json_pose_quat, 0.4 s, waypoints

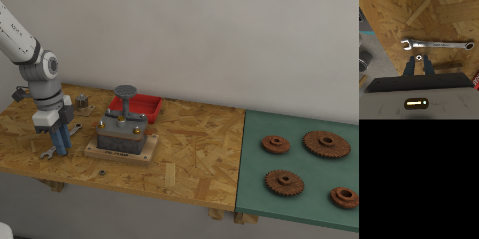R 395 -86 25, 3 -18 -98, 99 11 1, 22. Camera -359 -632 685, 81 26 -53, 34 -94 6
{"arm": {"position": [0.395, -0.086, 0.025], "rotation": [0.072, 0.666, 0.740, -0.058], "gripper": 0.022}}

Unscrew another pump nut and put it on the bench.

{"arm": {"position": [0.397, -0.087, 0.066], "rotation": [0.073, 0.892, 0.445, -0.025]}}
